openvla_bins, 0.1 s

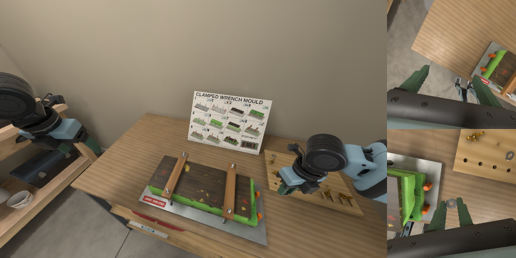R 324 216 453, 1 77 64, 99 -8 9, 23. L -358 64 411, -1 61 79, 100 0 1, 90. Base. Head 0 40. Camera 582, 0 -77 -64

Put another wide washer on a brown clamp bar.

108 127 119 128 135 133 1 128 128 128 128 128 128 210 128 128 128 128 128
